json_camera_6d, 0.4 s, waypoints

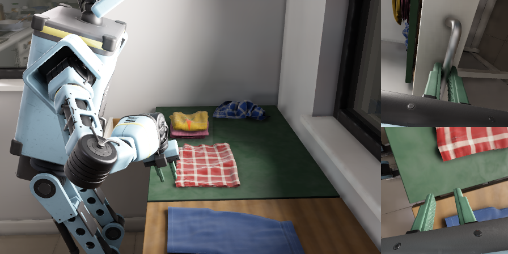R -72 158 1333, 22 79 57, 97 -22 -6, 31. L -440 52 1989, 97 22 14, -25 90 36, 12. Base. Camera 1533, 0 -93 -38
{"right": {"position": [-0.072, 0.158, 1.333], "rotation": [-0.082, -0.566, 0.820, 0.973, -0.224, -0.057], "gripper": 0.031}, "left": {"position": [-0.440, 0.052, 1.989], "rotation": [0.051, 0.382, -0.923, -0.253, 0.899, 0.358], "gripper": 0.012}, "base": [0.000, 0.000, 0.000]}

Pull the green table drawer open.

{"right": {"position": [-0.072, 0.158, 1.333], "rotation": [-0.082, -0.566, 0.820, 0.973, -0.225, -0.058], "gripper": 0.031}, "left": {"position": [-0.457, 0.054, 1.988], "rotation": [0.050, 0.387, -0.921, -0.286, 0.889, 0.358], "gripper": 0.000}, "base": [0.000, 0.000, 0.000]}
